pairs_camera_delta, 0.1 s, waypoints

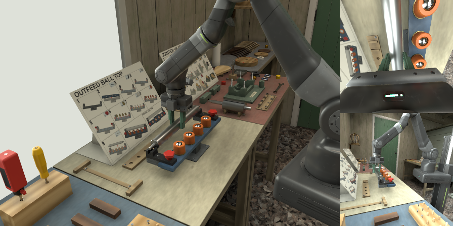R 29 42 1108, 4 90 44, 85 20 -48, 35. Base. Camera 633, -4 -90 -44

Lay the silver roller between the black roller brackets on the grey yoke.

position x=+0 y=+7 z=+4 rotation rx=-0.1 ry=-0.2 rz=+0.0 grip=-10 | base forward=+0 left=-1 turn_left=+0.0
